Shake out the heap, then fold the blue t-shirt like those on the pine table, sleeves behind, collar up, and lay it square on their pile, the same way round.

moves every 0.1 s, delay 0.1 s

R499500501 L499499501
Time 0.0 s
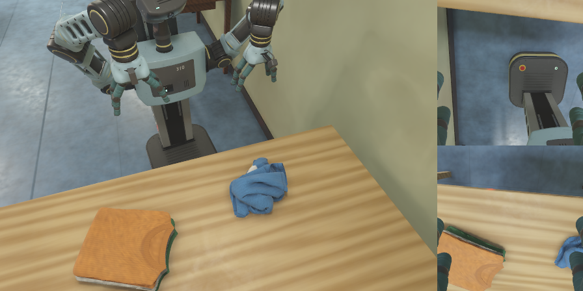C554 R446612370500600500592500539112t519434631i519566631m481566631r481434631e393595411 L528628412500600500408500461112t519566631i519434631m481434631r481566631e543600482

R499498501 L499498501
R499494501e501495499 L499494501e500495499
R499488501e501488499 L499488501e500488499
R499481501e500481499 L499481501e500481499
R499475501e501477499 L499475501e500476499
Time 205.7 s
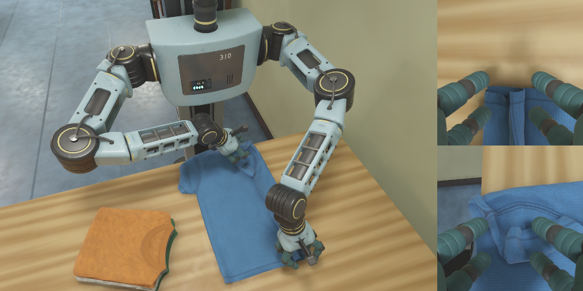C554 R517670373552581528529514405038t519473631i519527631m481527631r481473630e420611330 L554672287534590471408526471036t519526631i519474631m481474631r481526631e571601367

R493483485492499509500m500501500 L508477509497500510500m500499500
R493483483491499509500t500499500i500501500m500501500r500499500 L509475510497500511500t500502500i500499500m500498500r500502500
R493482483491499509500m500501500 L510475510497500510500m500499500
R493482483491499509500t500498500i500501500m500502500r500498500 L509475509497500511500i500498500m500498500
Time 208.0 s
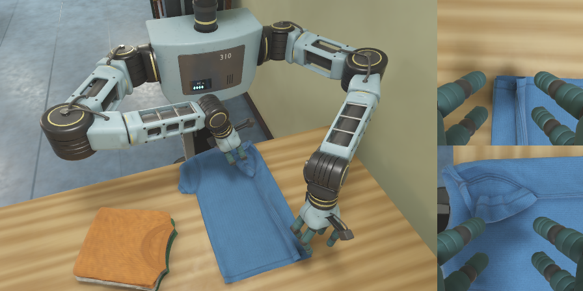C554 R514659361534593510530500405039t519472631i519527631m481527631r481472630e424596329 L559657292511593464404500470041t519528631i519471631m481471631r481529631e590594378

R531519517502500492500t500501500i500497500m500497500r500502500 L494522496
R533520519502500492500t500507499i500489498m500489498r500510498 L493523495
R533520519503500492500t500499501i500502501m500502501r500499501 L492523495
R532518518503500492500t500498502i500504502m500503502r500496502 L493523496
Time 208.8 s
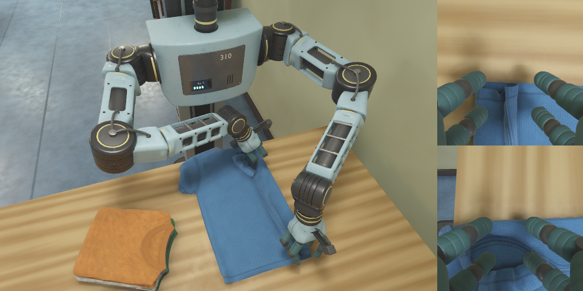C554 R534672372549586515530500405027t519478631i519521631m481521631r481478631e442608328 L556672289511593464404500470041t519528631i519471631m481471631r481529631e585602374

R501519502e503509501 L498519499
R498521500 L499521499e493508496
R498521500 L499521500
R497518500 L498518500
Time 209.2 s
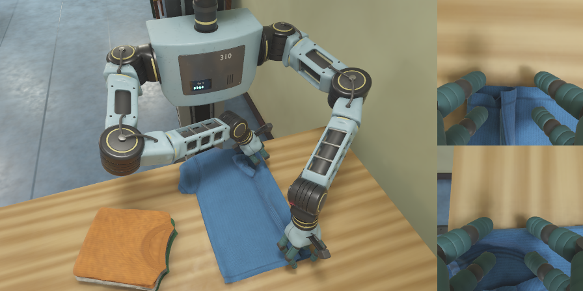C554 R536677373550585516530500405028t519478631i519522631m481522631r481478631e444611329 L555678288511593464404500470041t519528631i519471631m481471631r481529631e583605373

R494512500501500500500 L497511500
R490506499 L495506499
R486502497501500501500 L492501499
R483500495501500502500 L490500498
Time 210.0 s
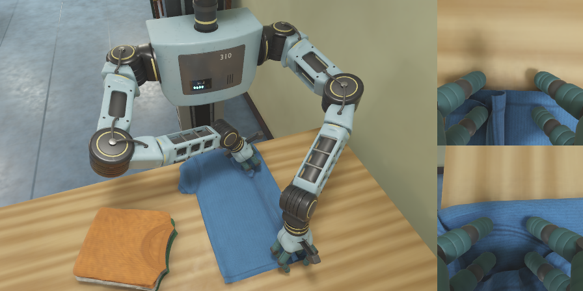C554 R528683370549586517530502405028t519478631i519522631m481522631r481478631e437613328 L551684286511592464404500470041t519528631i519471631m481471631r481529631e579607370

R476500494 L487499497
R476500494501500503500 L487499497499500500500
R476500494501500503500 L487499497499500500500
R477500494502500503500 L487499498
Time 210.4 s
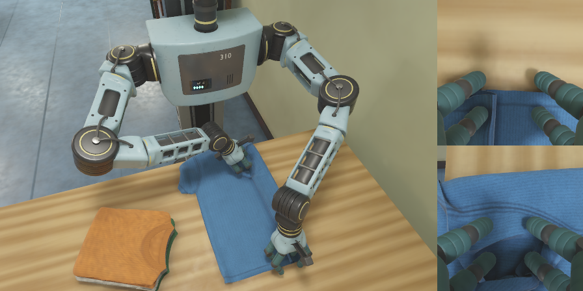C554 R521683368547586519530504405028t519478631i519522631m481522631r481478631e428611328 L547684285511592463404500470041t519528631i519471631m481471631r481529631e576608369

R478500494 L488499498499500500500
R480500495502500502500 L489499498
R482500496501500502500 L490499499499500499500
R485499497501500503500t500499500i500501500m500502500r500499500 L492498499
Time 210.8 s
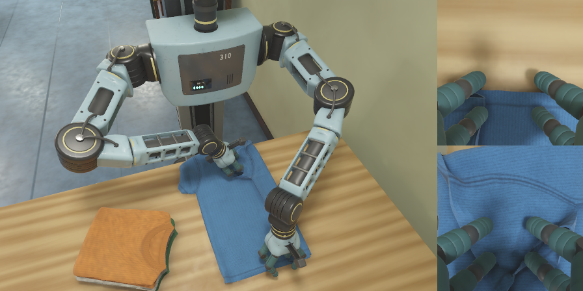C554 R512683365544587521530507405028t519478631i519522631m481522631r481478631e421609329 L542684284512592462404500470041t519528631i519471631m481471631r481529631e572608367

R489494497501499504500 L493492499498500500500
R492488498501499507500t500497500i500503500m500503500r500497500 L493485499498500500500
R494482497500499509500e506480498 L492477499497500500500e500495499
R494478497500499511500t500497500i500504500m500503500r500496500 L491471499497500499500e500487499
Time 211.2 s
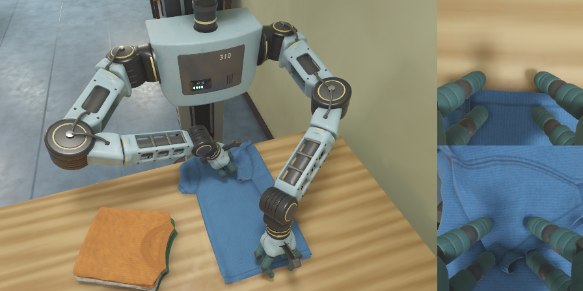C554 R508681364540589522530510405030t519477631i519523631m481523631r481477631e417607330 L539682283512591461405500470041t519528631i519471631m481471631r481529631e571607367

R493476497500499512500m500503500 L490469500496500499500
R492475498501498512500t500497500i500503500m500503500r500497500 L490468499496500499500
R493477498501498511500 L490471499497500499500
R494480498501498509500 L492475499498500499500
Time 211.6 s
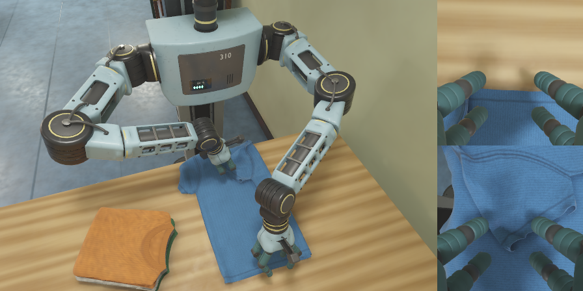C554 R505674363528593523529514405037t519473631i519527631m481527631r481474631e420600329 L536672282513589457404500470041t519528631i519471631m481471631r481529631e571602367

R496487499501499506500m500501500r500499500 L495484500
hold
hold
L500499501
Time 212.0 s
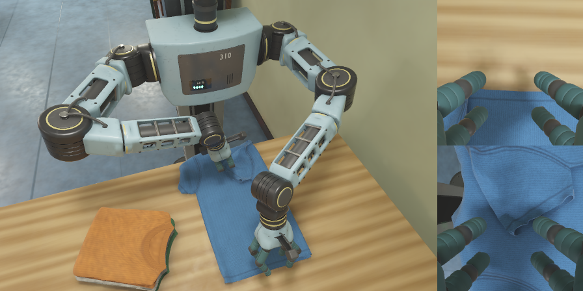C554 R503669362520595524530518406040t519472631i519528631m481528631r481472631e421596330 L534666282514588456404500470041t519528631i519471631m481471631r481529631e570599367

hold
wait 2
R497500501500504502500 L498500501499501500500
R494500501500507503500i500501500r500499500 L495501500
R491499501500511504500 L492501499498502500500
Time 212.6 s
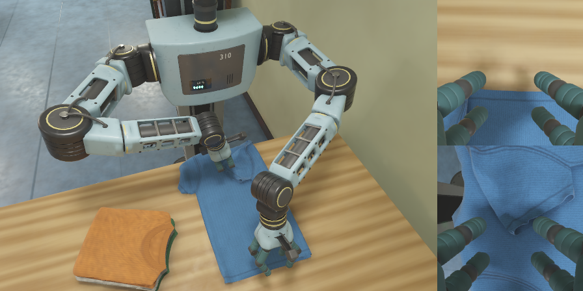C554 R503669362520595524529518406040t519472631i519528631m481528631r481472631e421596329 L534665282514588456404500470041t519528631i519471631m481471631r481529631e570599367

R489499500500513505500t500499500m500501500 L491501499
R487499500501515506500 L490501499498502500500
R486499500501516507500i500501500r500499500 L489502499498502500500
R485499501501517507500m500501500 L488502499498503499500
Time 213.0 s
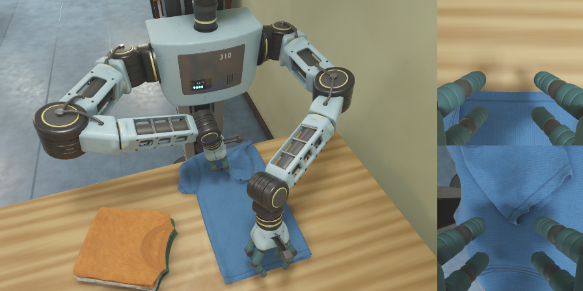C554 R500669362518596522514519403041t519471631i519528631m481528631r481472631e419595330 L531666281513588454404500472041t519528631i519471631m481471631r481529631e569600366

R484499501501518507500t500499500i500501500m500501500r500499500e492491504 L487502498498503499500t500501500r500501500
R484499500501519508500e490492503 L487502498497503499500
R483499500501520508500i500501500m500501500r500499500e491493504 L486502498497503500500
R483499500501520508500 L486502498497503500500
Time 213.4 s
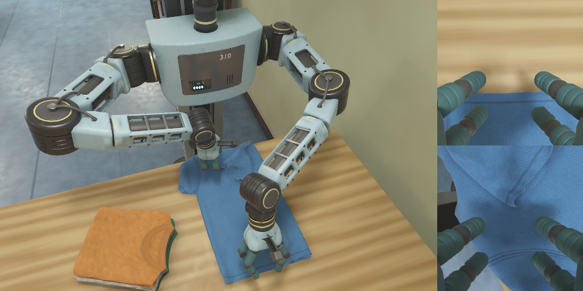C554 R494668361514597520491521403042t519471631i519529631m481529631r481471631e416593331 L527667280512586451403500476042t519529631i519471631m481471631r481529631e566601365

R482499500501521509500t500499500i500501500m500501500r500499500 L486502498497503500500
R481499500502521509500i500501500m500501500r500499500 L485502497497503500500
R481499499502522509500t500499500i500501500m500502500r500499500 L485502497497503500500
R481499500502522509500i500501500m500501500r500499500 L485502498498503500500
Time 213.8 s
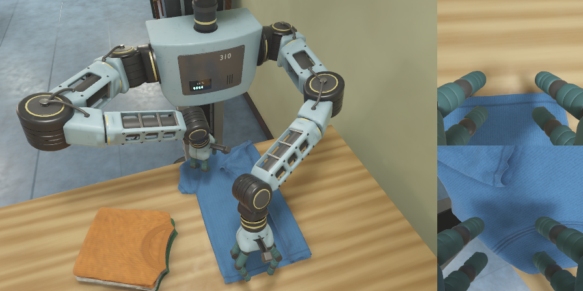C554 R489668361510598518469521407044t519470631i519530631m481530631r481470631e412591333 L523668279511585448402500479042t519529631i519471631m481471631r481529631e563602365

R481499500501522509500t500499500i500501500m500501500r500499500 L485502498498503499500i500499500
R482499500501522509500i500501500m500501500r500499500 L485502498497503499500
R482499500501522509500t500499500i500501500r500499500 L485502498497503499500
R482499500501521509500i500501500m500501500r500499500e491496505 L486502497497503500500
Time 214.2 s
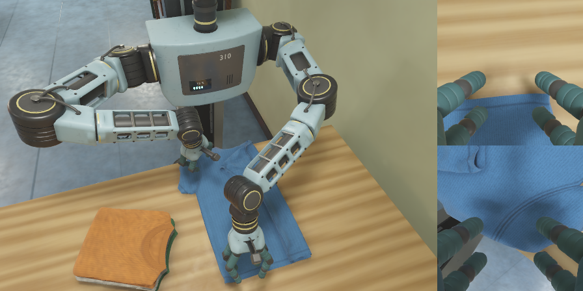C554 R481668360504598518441517421045t519469631i519531631m481531631r481469631e408591335 L517669277510583445402500483042t519529631i519471631m481471631r481529631e559603364

R483499499501520509500t500499500i500501500m500501500r500499500e491496505 L487502498497503500500
R483499499501520508500i500501500r500499500e491497506 L487502498497503500500
R484499500501519508500t500499500i500501500m500501500r500499500 L487502498497503500500
R485499500501518507500i500501500r500499500 L488502498498503500500
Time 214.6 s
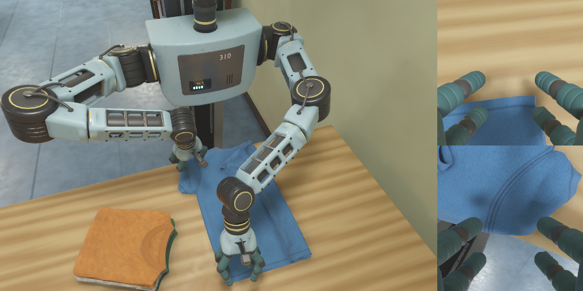C554 R475668360499598519422512439047t519468631i519531631m481531631r481469631e404590337 L512670276508581442401500486043t519529631i519470631m481471631r481529631e556604363

R486499500501517507500t500499500i500501500m500501500r500499500 L489502499498503500500t500501500m500499500
R487499500501516507500i500501500r500499500 L490502499498502500500
R488499500501515507500 L491501499498502500500
R489499500501513506500 L491501499498502500500
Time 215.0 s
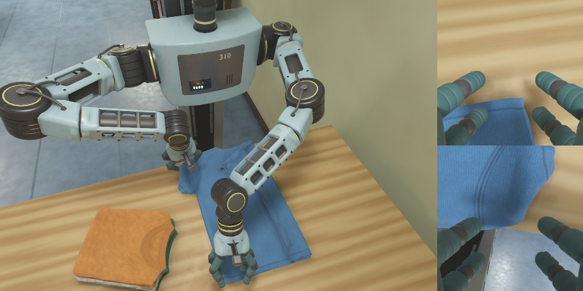C554 R469668360496598521410506456048t519467631i519532631m481532631r481468631e400590339 L507671275506580440401500489043t519530631i519470631m481471631r481529631e553605363

R491500501501511505500 L493501499
R494500501500507503500 L496500500
hold
hold
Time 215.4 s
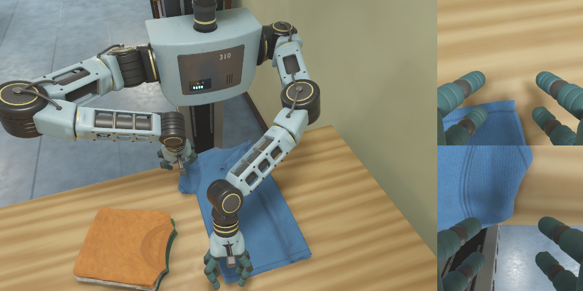C554 R466668359493597523405501468049t519467631i519532631m481532631r481468631e398590340 L505671274505579439400500491044t519530631i519470631m481470631r481529631e551606363

hold
R501499501500500500500
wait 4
R500505501 L500503502
R499510502t500501500i500498500m500498500r500501500 L498507502
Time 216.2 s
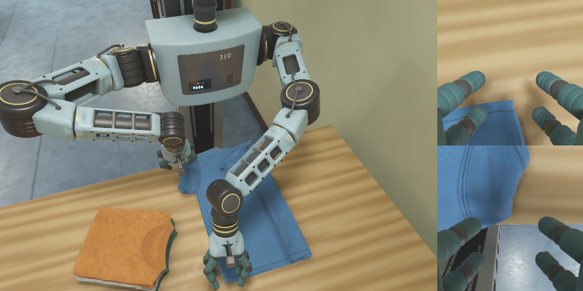C554 R466667359493597523405500470049t519467631i519532631m481532631r481468631e398590340 L504671274505579439400500491044t519530631i519470631m481470631r481529631e551606363

R499515502i500499500m500499500 L497511501
R499518502 L495513501
R499520502t500504499i500494499m500494499r500507499 L495514501
R498521502t500501500i500499500m500499500r500501500e506505496 L495515502
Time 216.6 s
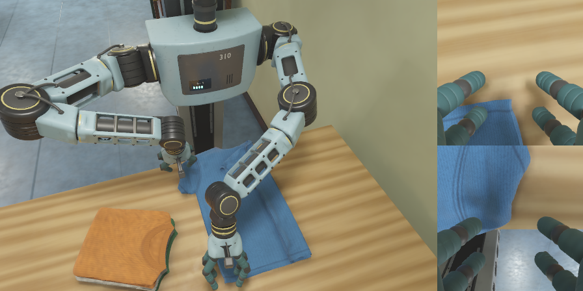C554 R465672359493597523405500470047t519468631i519532631m481531631r481468631e398592339 L503674274505579439400500491044t519530631i519470631m481470631r481529631e549608363

R498519502t500504499i500494499m500494499r500506499e503505497 L496513502
R499516502t500500501i500501500m500501500r500499500 L497511502
R500512502 L498509502
R500510501e502509498 L499507501
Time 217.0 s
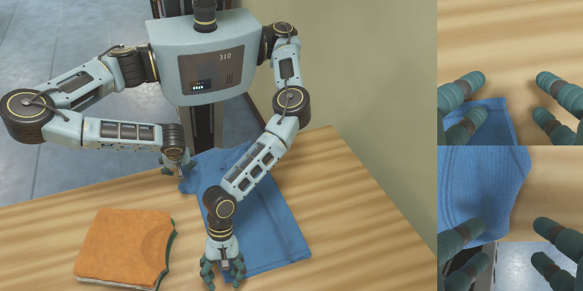C554 R465679360493597523405500470040t519471631i519528631m481528631r481472630e400594338 L502679274505579439400500491044t519530631i519470631m481470631r481529631e546611363

R500509501r500498501e499512499 L500507501
R500510501e500512499 L500507501
R501511501e499512499 L501508502
R501511501e502508498 L501508501
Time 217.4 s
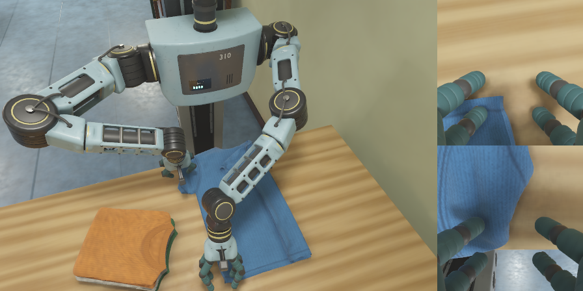C554 R464682360493597523405500470043t519470632i519529631m481529631r481470631e400597338 L501682274505579439400500491044t519530631i519470631m481470631r481529631e545613363

R501510501 L501507501
R500508501 L501506501
hold
hold
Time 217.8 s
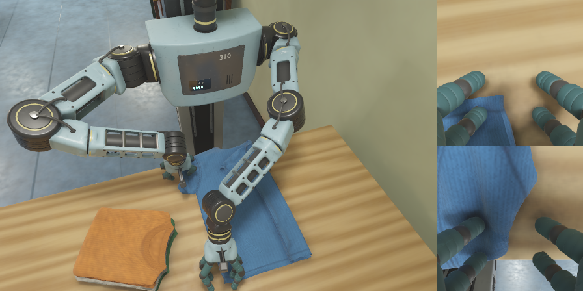C554 R465686360493597523405500470043t518470631i519529631m481529631r481470631e400600337 L501685274505579439400500491044t519530631i519470631m481470631r481529631e544615363

hold
R502502501t500502500i500498501m500498501r500503500 L501501502t500497500i500502500m500502500r500498500
R503502502t500505499i500493499m500494499r500508499 L503501502t500495499i500507499m500506499r500493499
R504502502t500504500i500496500m500496500r500505500 L504501502t500486496i500521494m500520495r500480494
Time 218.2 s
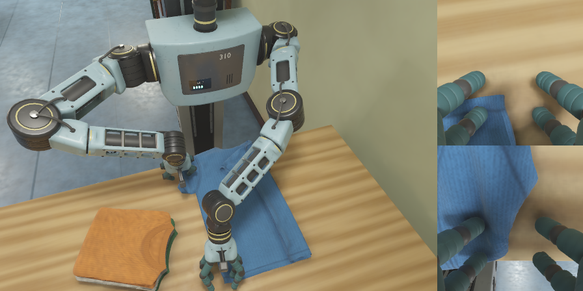C554 R465686360494597523405501470043t518470631i519529631m481529631r481470631e400600337 L501685274506579439400500491043t519530631i519471631m481471631r481529631e544615364

R504502502t500507499i500490498m500490498r500510498 L504501501t500483495i500527491m500526492r500473492
R503501502t500515496i500479493m500478493r500522493 L504501501t500477491i500533484m500534485r500467485
R503501502t500504501i500496501m500496501r500504501 L504500501t500484494i500522490m500523490r500478490
R503501502t500502502i500501502m500501502r500499502 L504499502t500509505i500485507m500487506r500513506
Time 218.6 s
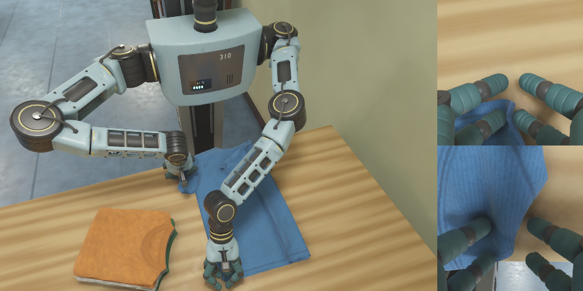C554 R466686360494597523405501470025t518478630i519519629m481519629r481481630e402600336 L503686274505579439400500491000t519512626i519495624m481492625r481508625e545615363

R504500503t500503500i500496500m500496500r500505499 L504499502t500510506i500485509m500488506r500511506
R504501503t500511496i500480492m500480492r500521491 L505499502t500505504i500492506m500495504r500505504
R504501503t500518492i500469484m500469484r500532483 L505500502t500499501i500495503m500497503r500502502
R504501502t500516493i500474486m500474486 L505501501t500495498i500506498m500506499r500493498
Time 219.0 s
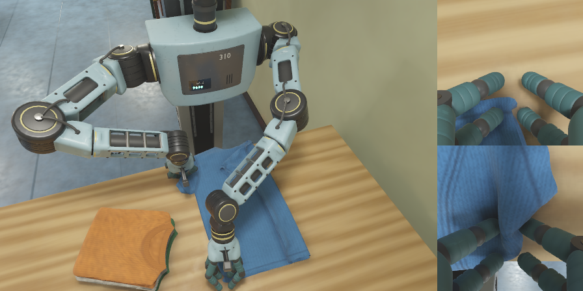C554 R467686360493597523405500470009t518486629i519511628m481511628r481490628e403600335 L504685274505579439400500491015t519518631i519487630m481486629r481515630e546615363

R504500502t500517492i500476485m500476485r500523485 L505501501t500489496i500516493m500515494r500482493
R505499502t500519490i500472481m500473482r500526482 L506500501t500482491i500528485m500525486r500471485
R506498502t500520490i500471480m500472481r500527481 L505498502t500478488i500532478m500531479r500468478
Lt500481489i500526481m500531479r500468478
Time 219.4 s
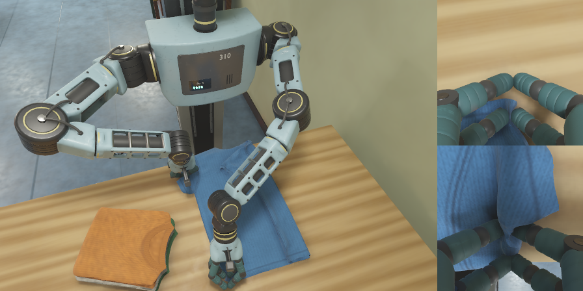C554 R468687361493597523405500470001t518490627i519507627m481505627r481495626e405600335 L505686274505579439400500491000t519508628i519497626m481492628r481508628e548614363

L503498502t500503504i500495505m500493503r500506503
Rm500472480r500528481
Ri500470479r500528480 L501499501t500502503
Lt500497501i500500502
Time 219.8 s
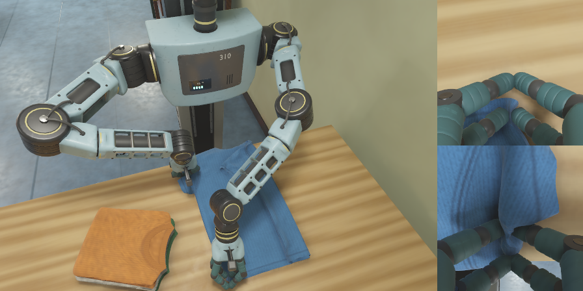C554 R469686361493597523405500470001t518490628i519507627m481505627r481496627e406600334 L506685274505579439400500491000t519510630i519495629m481490629r481510629e549614363

Rt500520489 Lt500495500i500503501
Lt500495500
Lt500495500i500505500r500501500
Lt500494499i500506499
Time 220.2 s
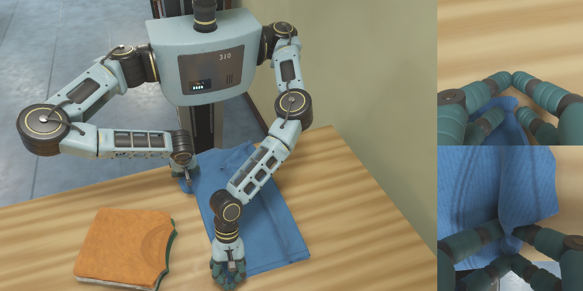C554 R469686361493597523405500470001t518490628i519506627m481505627r481496627e406600334 L506685274505579439400500491000t519508632i519494632m481487630r481514631e549614363

Lt500493499i500506499
Lt500491496i500513494m500508498r500490497
Lt500481489i500528482m500523488r500474487
R501498501 L501499501t500473481i500540468m500535477r500463475
L501498501t500472480i500542465m500533476r500466475
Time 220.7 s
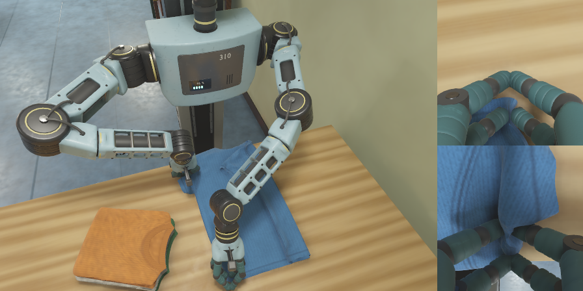C554 R469686361493597523405500470001t518490628i519506627m481505627r481496627e406600334 L506685274505579439400500491000t519505631i519495632m481492629r481508629e549614363

Lt500473481
hold
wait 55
R501493502499500501500 L501495502500500501500
R502487502499500502500 L502490502501499502500
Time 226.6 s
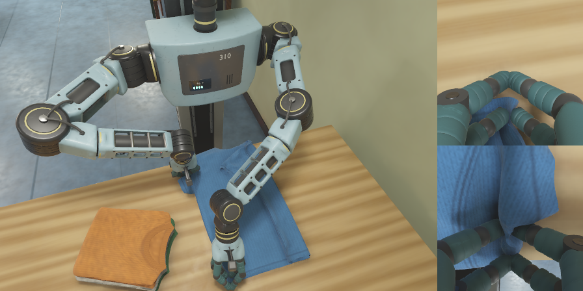C554 R469686361493597523405500470001t518490628i519506627m481505627r481496627e406600334 L506685274505579439400500491000t519504631i519495632m481492629r481508629e549614363

R504482503498500502500 L504487502501498503500
R507481504498500502500 L505487502501498504500
R509481504498500502500 L506487502501498504500
R511481504498500503500 L508487502501498504500
